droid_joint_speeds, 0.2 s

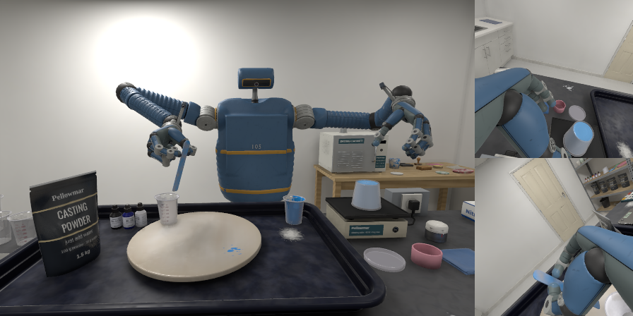R joints 145 66 24 133 11 43 -1, 700 -307 304, 62 67 -41, 73 -69 -3, 5, tips 29 52 176, 32 93 179, 11 72 101, -18 69 90. L joints 134 98 65 116 95 59 -125, 582 495 317, 19 -62 -76, -94 -35 5, 110, tips 26 -7 198, 37 -142 200, 7 -143 199, -22 -143 194. Torso joints 322. Camera 1577 -138 452, -98 2 -18, 2 100 -1

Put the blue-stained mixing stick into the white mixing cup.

[0.46, 0.42, -0.34, 0.08, 0.18, -0.03, -0.29, 1.00, 0.000, 0.000, 0.000, 0.000, 0.000, 0.000, 0.000, 0.000, 0.000, 0.000, 0.000, 0.000, 0.00, 0.00, 0.00, -0.01, 0.00, 0.00, 0.00, 0.28, 0.000, 0.000, 0.000, 0.000, 0.000, 0.000, 0.000, 0.000, 0.000, 0.000, 0.000, 0.000, 0.000]
